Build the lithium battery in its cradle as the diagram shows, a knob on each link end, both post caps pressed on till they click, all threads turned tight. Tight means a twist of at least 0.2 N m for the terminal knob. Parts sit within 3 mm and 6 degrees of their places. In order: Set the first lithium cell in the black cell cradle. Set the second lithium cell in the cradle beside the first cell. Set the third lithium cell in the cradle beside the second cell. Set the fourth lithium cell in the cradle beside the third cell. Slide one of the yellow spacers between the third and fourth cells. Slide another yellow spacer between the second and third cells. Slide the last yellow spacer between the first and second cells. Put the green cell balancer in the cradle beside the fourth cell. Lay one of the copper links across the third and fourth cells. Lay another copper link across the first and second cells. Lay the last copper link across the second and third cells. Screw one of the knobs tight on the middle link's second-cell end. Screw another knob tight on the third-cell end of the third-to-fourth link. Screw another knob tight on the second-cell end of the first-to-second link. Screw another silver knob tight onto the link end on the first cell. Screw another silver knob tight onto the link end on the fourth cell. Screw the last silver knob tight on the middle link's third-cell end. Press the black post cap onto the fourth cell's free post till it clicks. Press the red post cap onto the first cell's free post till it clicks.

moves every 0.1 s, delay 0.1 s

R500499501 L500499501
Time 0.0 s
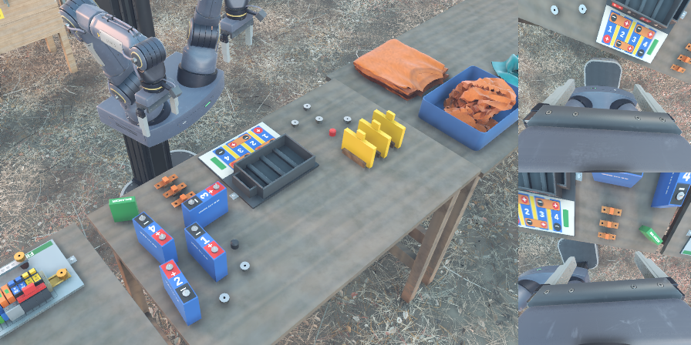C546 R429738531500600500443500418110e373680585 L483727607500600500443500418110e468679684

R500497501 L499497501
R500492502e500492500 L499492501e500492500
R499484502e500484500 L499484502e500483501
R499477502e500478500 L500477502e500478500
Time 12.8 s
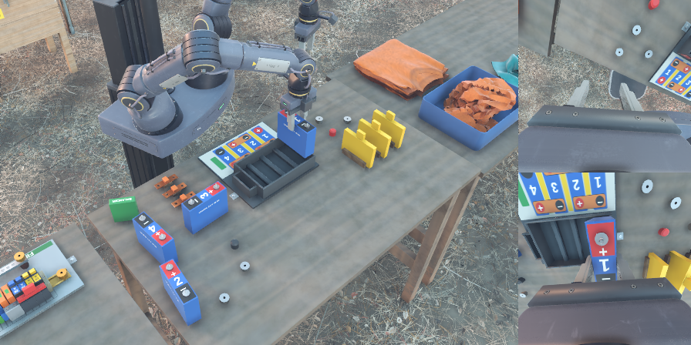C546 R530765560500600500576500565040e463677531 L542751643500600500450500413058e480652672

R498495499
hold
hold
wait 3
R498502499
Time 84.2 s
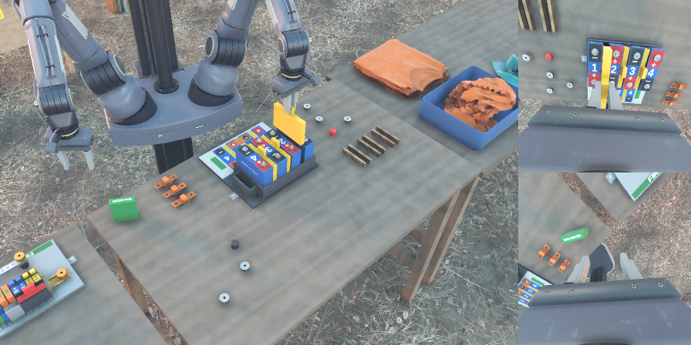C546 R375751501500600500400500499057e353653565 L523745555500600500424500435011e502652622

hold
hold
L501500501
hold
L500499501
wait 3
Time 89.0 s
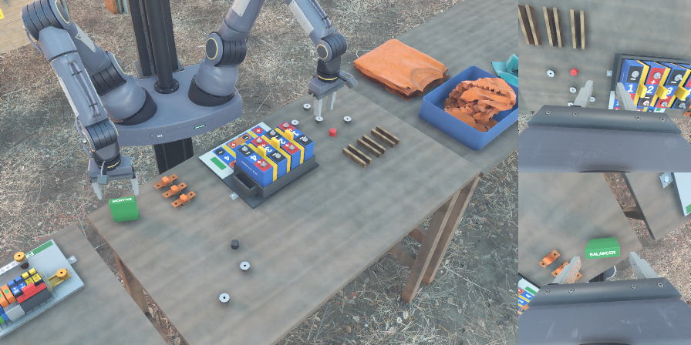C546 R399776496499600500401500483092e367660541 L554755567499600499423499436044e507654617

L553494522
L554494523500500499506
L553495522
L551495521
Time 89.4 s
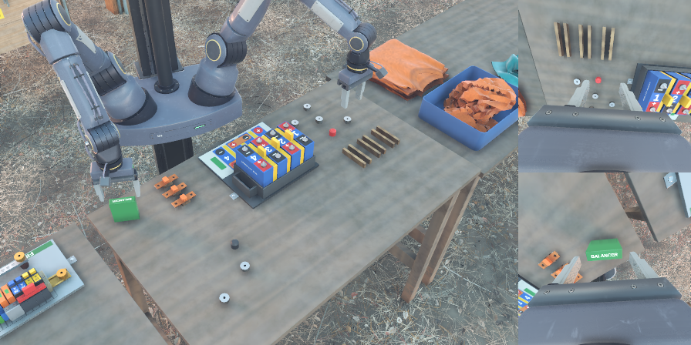C546 R399777496500600500401500483092e368661539 L577752576500600500423500436056e514658612

L540496517
L528497513
R499500501 L514498507
L504498502500500499503
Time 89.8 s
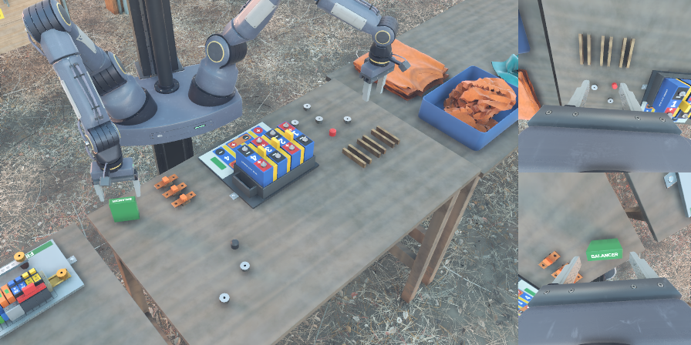C546 R399777496500600500401500483092e368661539 L592751582500600500423500436056e523665609

hold
L499499500500500500500
hold
hold
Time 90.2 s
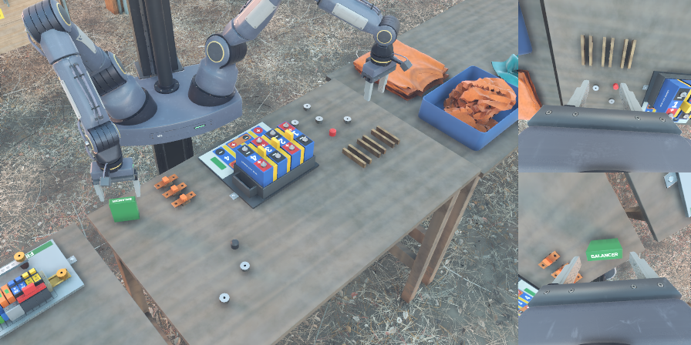C546 R399777496500600500401500483092e368661539 L593751582500600500423500436059e524665609

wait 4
R498500500 L498498500
hold
hold
hold
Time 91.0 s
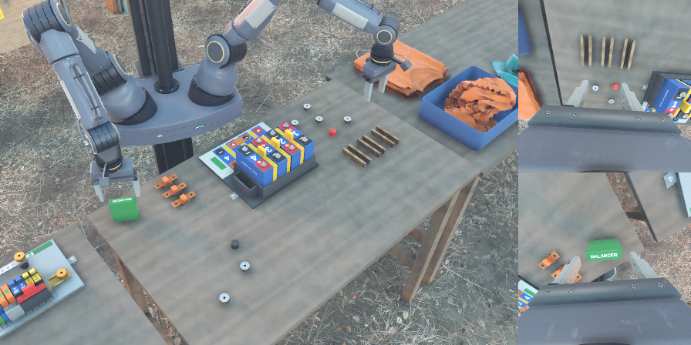C546 R399777496500600500401500483092e368661539 L593751582500600500423500436059e524665609

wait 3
R500509502500500499500
R500518503
R499523502
R499520501
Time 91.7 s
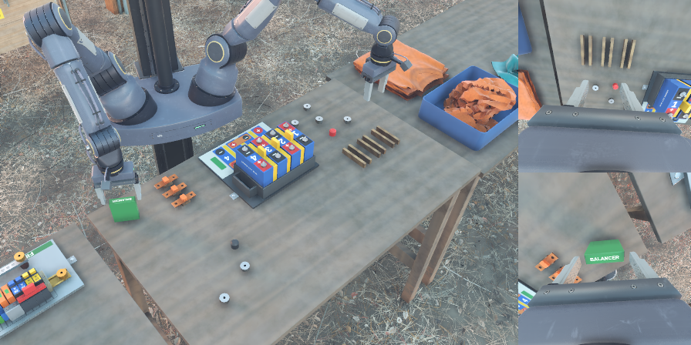C546 R399782496500600500401500483092e369662537 L593751582500600500423500436059e524665609

R499512501
hold
hold
R500499500500500500460
R500499500500500500460
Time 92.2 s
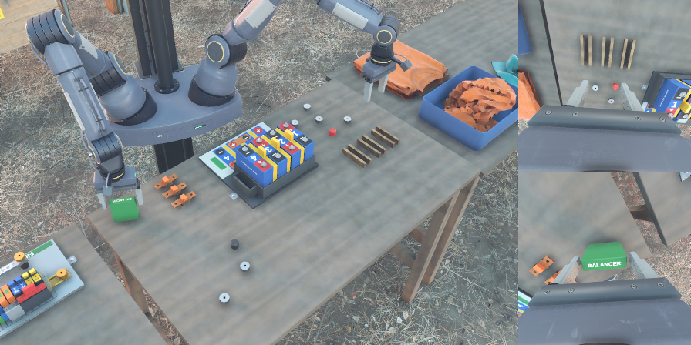C546 R399787496500600500401500483092e370665533 L593751582500600500423500436059e524665609

R499499501500500500460
hold
R499500501500500500460
R499500500500500500490
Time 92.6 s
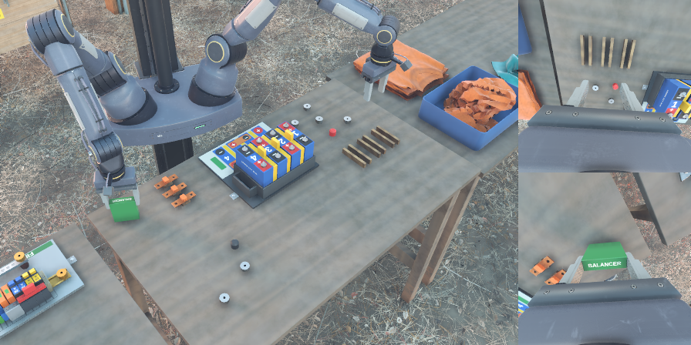C546 R399786496500600500401500483074e370664533 L593751582500600500423500436059e524665609

R499500500500500500490
R499500500500500500490
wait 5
R501488501500499500500
R504477503500496500500
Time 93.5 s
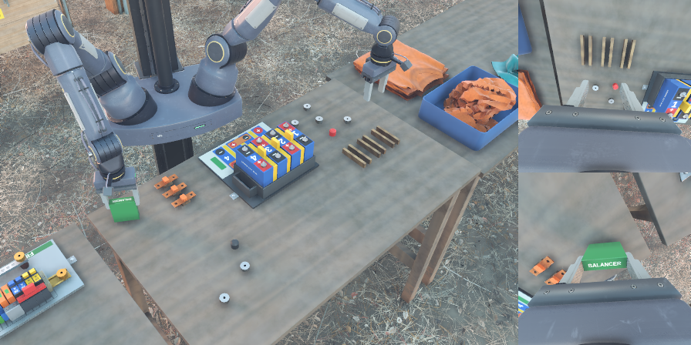C546 R399786496500600500401500483074e370665533 L593751582500600500423500436059e524665609

R518472507499488500500
R531474512500479500500
R540480514500473500500
R542484514500471500500
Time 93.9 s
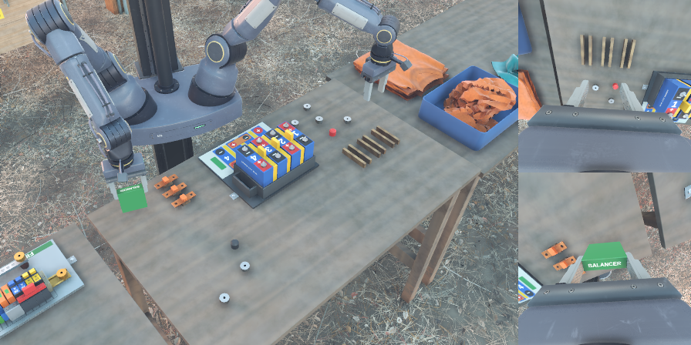C546 R408776500500600500407500462074e370661539 L593751582500600500423500436059e524665609

R542486515500471499500
R542486515500471499500
R541486515500471500500
R542486515500471500500
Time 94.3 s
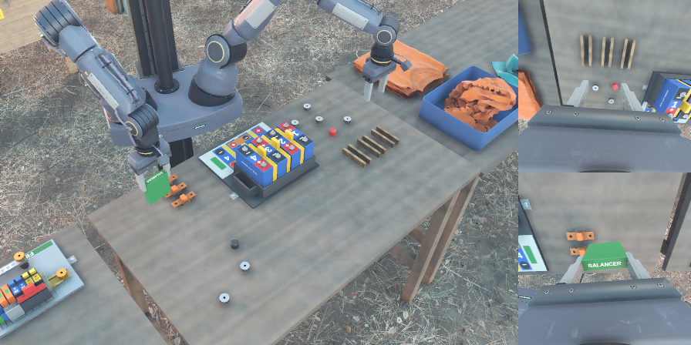C546 R427770506500600500432500427074e375660538 L593751582500600500423500436059e524665609

R542486515500472500500
R541486515500472499500
R540486514500472499500
R542485515500470499500
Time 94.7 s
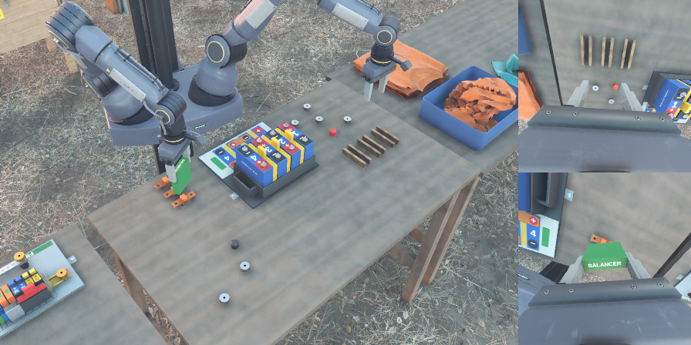C546 R445764511500600500467500406074e383662537 L593751582500600500423500436059e524665609

R541486514499471500500
R541486514499472500500
R541486515500472500500
R541486515500472499500e525513492
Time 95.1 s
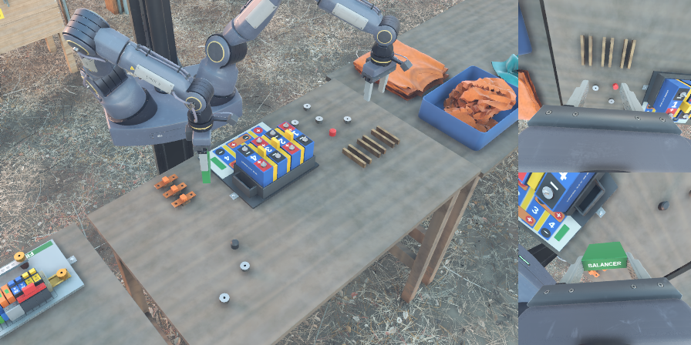C546 R462758517500600500509500400074e392665534 L593751582500600500423500436059e524665609

R542486515500471499500
R541487515500471499500
R540494515500472500500
R535504513500476500500
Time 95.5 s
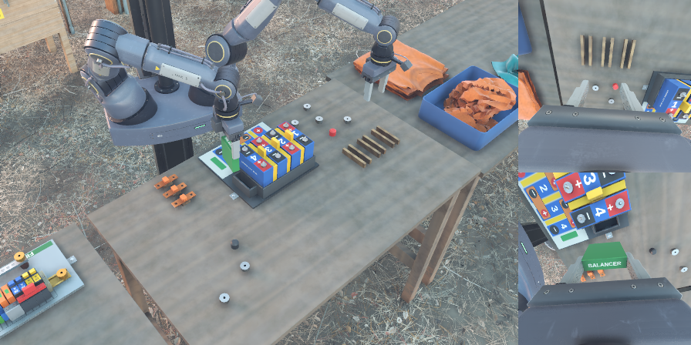C546 R481753523500600500549500413074e404671532 L593751582500600500423500436059e524665609

R522525508500485499500
R507541503500494499500
R498541500
R498530501
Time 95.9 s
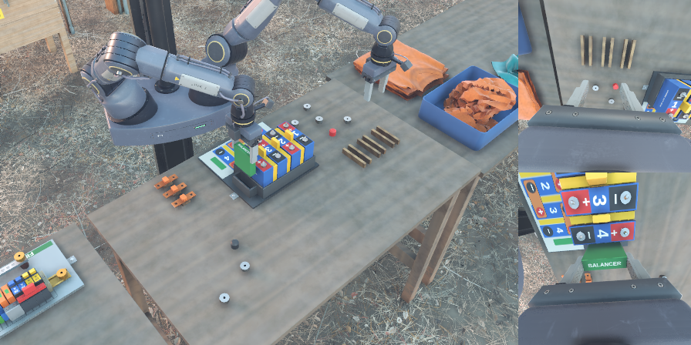C546 R489765526500600500565500424074e414678530 L593751582500600500423500436059e523665609

R499514501
R498505501
R498499500
hold
